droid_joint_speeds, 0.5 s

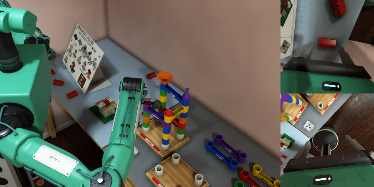R joints 96 39 -83 117 99 -98 79, 484 -129 369, 0 0 -100, 0 -100 0, 110. L joints 71 131 -128 96 103 -37 -99, -19 737 57, 1 -1 -100, -80 -60 0, 79. Torso joints 669. Base. Camera 436 -921 1234, 7 75 -65, 100 -8 2

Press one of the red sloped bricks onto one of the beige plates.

[0.00, 0.00, 0.00, 0.00, 0.00, 0.00, 0.00, 0.00, -0.01, -0.01, -0.01, 0.00, -0.02, 0.02, 0.06, 0.28, 0.000, 0.000, 0.000, 0.000]
